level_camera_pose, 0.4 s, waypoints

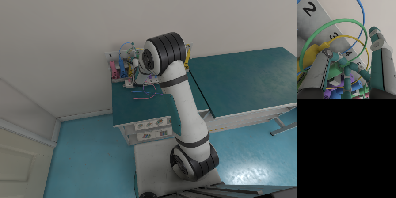R -72 562 759, -4 2 100, 100 -2 4, 10, tips 0 -12 131, 90 -29 145, 8 12 132, -5 11 132, -92 -29 144. Base. Head -10 56. Camera 756, 0 83 56, 100 0 0
R482640440496502600600498504010t500500500i500500500m500500500r500500500l500500500 B500500500 E500500

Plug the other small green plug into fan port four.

R482641440497501600600499503000t500512491i501500500m493489490r504489491l503500501
